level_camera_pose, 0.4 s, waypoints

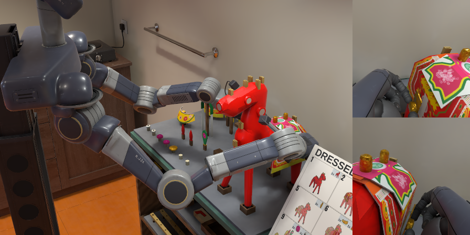R 338 676 1098, -2 86 50, 82 -27 50, 6, tips 17 32 106, 18 61 108, 6 45 62, -10 43 56, -22 42 51. L 263 673 1220, 34 70 -63, -87 -4 -50, 7, tips 18 -31 106, 18 -62 109, 7 -45 62, -10 -43 56, -22 -42 51. Base. Camera 832, -2 44 90, 100 4 0
R584669524498586550582473550006t500500500i500500500m500500500r500500500l500500500 L566668555534570437413496450007t500500500i500500500m500500500r500500500l500500500 B500500500

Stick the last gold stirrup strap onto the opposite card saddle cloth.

R584669526500586551581470551000t502507498i502489494l501500500 L567668553535570437413499450000t499493496i502510495
